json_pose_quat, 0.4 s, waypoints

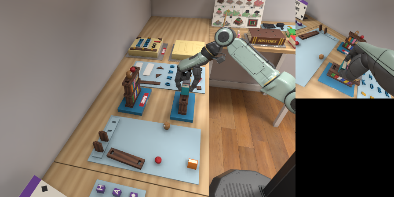R 491 -209 154, 4 17 -99, 99 -15 1, 16, tips 19 32 148, 20 80 150, 8 54 76, -13 51 68. Camera 582 487 690, 9 -75 -66, -100 -9 -3
{"arm": {"position": [0.491, -0.209, 0.154], "rotation": [0.051, -0.756, -0.649, -0.069], "gripper": 0.016, "thumb": [0.019, 0.032, 0.148], "index": [0.020, 0.080, 0.150], "middle": [0.008, 0.054, 0.076], "ring": [-0.013, 0.051, 0.068]}}

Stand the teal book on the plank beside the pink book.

{"arm": {"position": [0.491, -0.212, 0.152], "rotation": [0.053, -0.759, -0.645, -0.074], "gripper": 0.001, "thumb": [0.020, 0.043, 0.145], "index": [0.022, 0.068, 0.147], "middle": [0.009, 0.053, 0.077]}}
